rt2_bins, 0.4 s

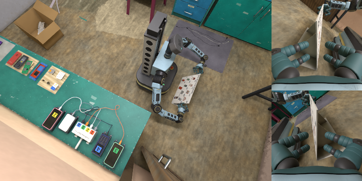R 438 -218 200, 1 96 -28, 86 -15 -49, 34, tips 19 -25 110, 19 25 110, -19 25 110, -19 -25 110. L 445 203 202, -2 -96 -28, -87 -12 48, 34, tips 19 25 110, 19 -25 110, -19 -25 110, -19 25 109. Base. Camera 117 -798 1774, -15 29 -95, 90 44 -1

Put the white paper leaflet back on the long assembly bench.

0 119 150 109 128 128 128 176 128 128 128 128 128 128 128 128 128 128 128 128 118 106 109 127 128 128 177 128 128 128 128 128 128 128 128 128 128 128 128 128 128 128
